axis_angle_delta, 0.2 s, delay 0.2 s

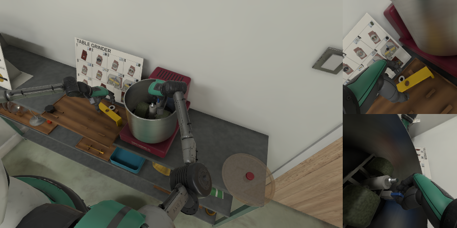R 631 -56 195, 44 -3 -90, 13 99 3, 2, tips 12 37 124, 24 52 125, 5 55 125, -10 43 56, -22 42 51. L 540 197 116, 1 -1 -100, -95 31 -1, 66, tips 15 -6 125, 24 -87 125, 6 -87 125, -10 -40 66, -22 -40 59. Base. Camera 68 -275 833, 60 16 -78, 34 -94 8

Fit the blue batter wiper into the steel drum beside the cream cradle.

right position: 0.0 -0.2 -0.9; rotation: -0.26 0.91 -0.31 0.6; gripper: 0.0; thumb: 0.0 0.1 0.0; index: 0.0 0.0 0.0; middle: -0.1 0.0 0.0; ring: 0.0 0.0 0.0; little: 0.0 0.0 0.0
left position: 0.1 0.0 -0.1; rotation: 0.14 0.99 0.08 0.1; gripper: 5.3; thumb: 0.0 -1.0 0.0; index: 0.0 0.5 0.0; middle: 0.0 0.5 0.0; ring: 0.0 0.0 0.0; little: 0.1 0.0 -0.1
base: 0.0 0.0 0.0
